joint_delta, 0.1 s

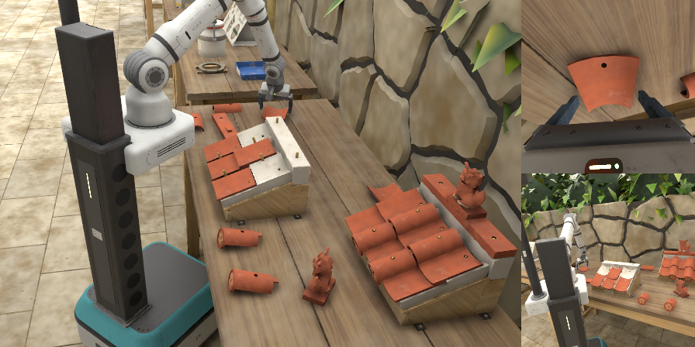R joints 17 49 104 61 17 82, 643 -116 36, 36 16 -92, -40 92 0, 110. Torso joints 556. Base. Camera -952 -1118 880, 71 47 -53, 58 -82 4

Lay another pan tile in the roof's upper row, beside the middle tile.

R500501499499500501476 B500500500
